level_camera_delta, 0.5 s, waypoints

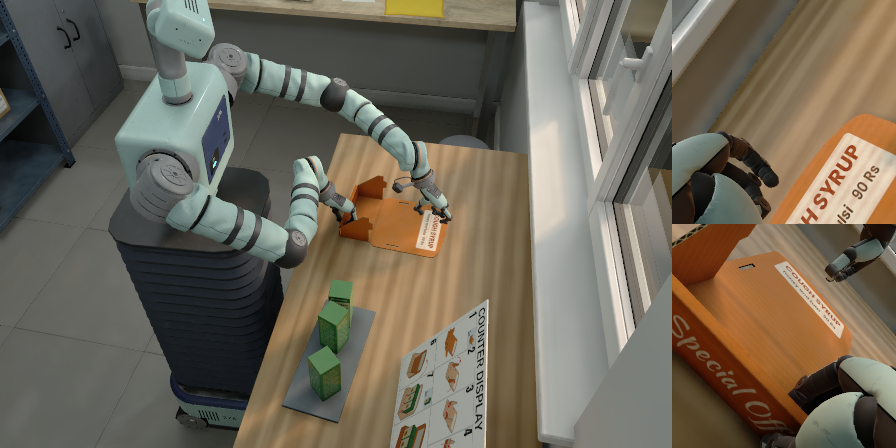R -4 1147 1128, -4 100 2, 96 5 -28, 4, tips 13 36 103, 18 53 104, 3 54 104. L 240 1116 1105, -10 99 5, -88 -11 46, 31, tips 12 -9 91, 13 -69 91, 5 -37 62. Base. Camera 1161, -1 71 70, 100 2 0

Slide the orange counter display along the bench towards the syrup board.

R484505504499500501496t502518491i500491498m500496499 L509528499500500499501t500500500i499500500m500500500 B500500500
